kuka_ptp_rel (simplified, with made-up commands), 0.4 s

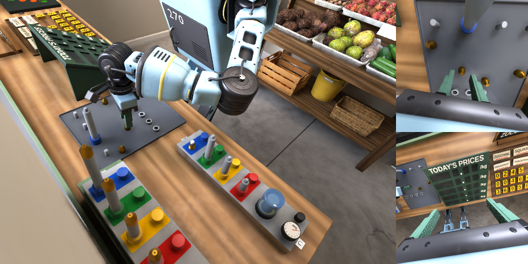R joints 139 38 -77 97 115 -114 67, 438 -193 374, 0 0 -100, 0 -100 0, 110. L joints 95 39 -75 100 76 -95 47, 506 191 48, 0 0 -100, -20 -98 0, 36. Torso joints 432. Base. Camera 739 676 575, -53 -43 -73, -72 68 12

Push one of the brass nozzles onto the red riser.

L: PTP_REL {A1 -1.74, A2 0.04, A3 -0.66, A4 -0.58, A5 -1.62, A6 1.70, A7 -0.55}
